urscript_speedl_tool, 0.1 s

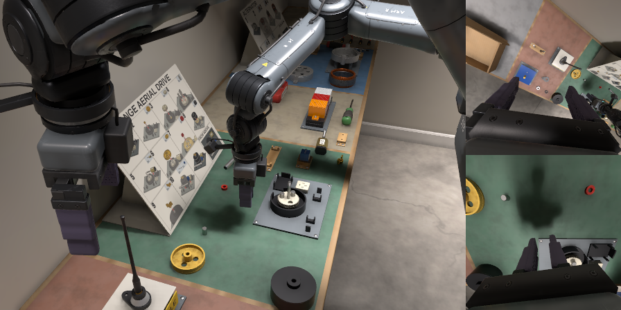R 24 677 802, 0 100 0, 15 0 99, 26. L -157 314 359, -8 99 8, -1 -8 100, 94. Base. Camera 750, -1 57 82, 100 1 0

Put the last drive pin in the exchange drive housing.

speedl(in_tool([0.158, -0.136, 0.019, 0.01, -0.02, 0.35]), a=5) # right
rq_move(185) # right
speedl(in_tool([0.000, 0.000, 0.000, 0.00, 0.00, 0.00]), a=5) # left
rq_move(0) # left
set_base([0.000, 0.000, 0.00])
